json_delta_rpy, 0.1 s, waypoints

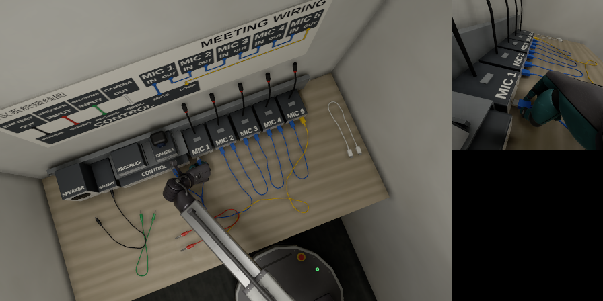R 838 128 32, 45 -6 -89, -23 -97 -5, 0, tips 12 35 122, 17 60 122, 7 32 72, -7 28 67, -17 29 62. Base. Camera 611 104 1404, 17 -7 -98, -42 -91 0

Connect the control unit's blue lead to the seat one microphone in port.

{"arm": {"position": {"x": 4.6, "y": -0.8, "z": 0.3}, "rotation": {"roll": 0.1, "pitch": -0.1, "yaw": 0.9}, "grip": 0.01, "thumb": {"thumb_x": 6.6, "thumb_y": 31.0, "thumb_z": -15.2}, "index": {"index_x": 5.3, "index_y": -31.7, "index_z": -13.9}, "middle": {"middle_x": -0.2, "middle_y": -0.3, "middle_z": 0.5}, "ring": {"ring_x": -0.7, "ring_y": -0.1, "ring_z": -1.5}, "little": {"little_x": 1.9, "little_y": 0.6, "little_z": 0.4}}, "base": {"forward": -0.1, "left": -0.5, "turn_left": 0.0}}
